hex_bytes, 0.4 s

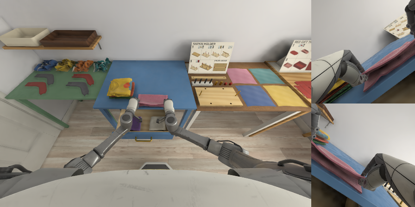R 79 687 497, -1 75 66, -2 -66 75, 0, tips 17 42 133, 18 58 134, 7 48 68, -11 47 60. L -141 687 510, 9 75 65, -11 66 -74, 0, tips 17 -43 134, 17 -59 135, 7 -48 67, -11 -47 60. Base. Head 0 54. Camera 1500, 0 81 59, 100 0 0

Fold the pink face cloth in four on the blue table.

8037E08057D98057FAFFF80080080080080080080080080080080080080381C80A8217F7818FFF800800800800800800800800800800800800800800800800800
